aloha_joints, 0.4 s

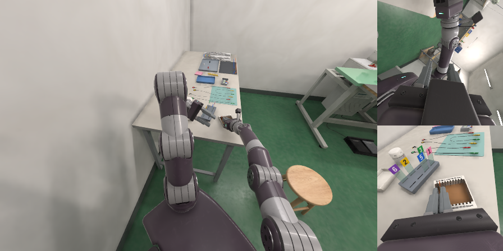R joints -43 71 19 20 62 21 110, 570 380 43, 39 79 -48, 90 -45 0, 6. L joints 58 28 3 105 -128 -94 150, 362 342 196, 41 -84 -36, 52 -11 85, 40. Torso joints 573. Camera -7 65 648, 43 52 -74, 77 -63 0
[1.016, 0.496, 0.056, 1.841, -2.230, -1.648, 2.616, 0.43, -0.749, 1.244, 0.333, 0.343, 1.076, 0.358, 1.914, 0.06, 0.573]

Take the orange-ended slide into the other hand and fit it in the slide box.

[1.017, 0.496, 0.056, 1.842, -2.230, -1.648, 2.615, 0.43, -0.741, 1.043, 0.461, 0.422, 1.094, 0.362, 1.892, 0.49, 0.573]
